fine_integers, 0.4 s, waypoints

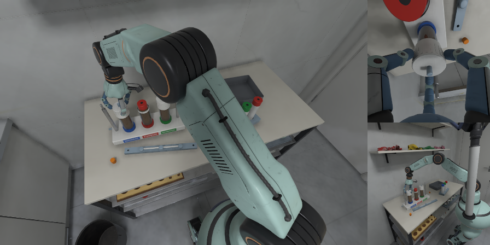R 567 297 201, 1 17 -98, -67 73 12, 60, tips 0 -38 146, 32 20 145, -32 20 147. Base. Head -19 55. Camera 38 186 747, 54 -19 -82, -33 -95 0
56712,29689,20129,-10983,28588,2444,5973,0,-3799,14592,3168,1996,14543,-3234,2025,14739,0,0,0,-3330,9608

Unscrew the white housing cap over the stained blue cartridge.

56741,29696,20133,311,31199,2832,7016,0,-4289,14590,3716,2204,14592,-3744,2217,14620,-2,-3,2,-3327,9602
